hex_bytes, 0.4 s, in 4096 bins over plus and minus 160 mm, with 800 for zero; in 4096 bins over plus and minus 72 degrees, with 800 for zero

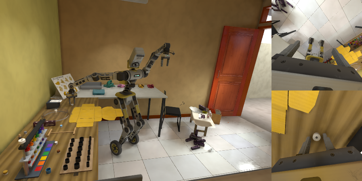R -707 671 1676, 0 100 -1, -72 0 -70, 42. L 334 161 1699, 0 100 0, -66 0 -75, 110. Base. Camera 693, 2 27 96, 100 -7 0

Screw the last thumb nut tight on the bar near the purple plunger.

7EA7F38E480C8038289EB800800800800800800000800800800
